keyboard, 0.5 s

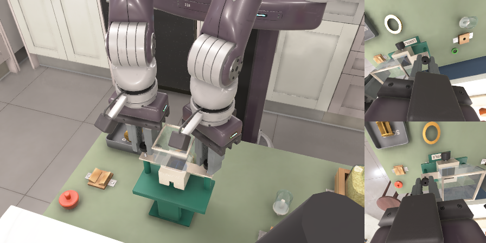R -80 489 453, 0 100 1, 95 0 -30, 20. L 44 492 409, 0 100 0, 68 0 -74, 19. Base. Camera 647, -1 69 73, 100 1 0

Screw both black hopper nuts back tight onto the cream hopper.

R> f2 q1 x8 L> f1 x8
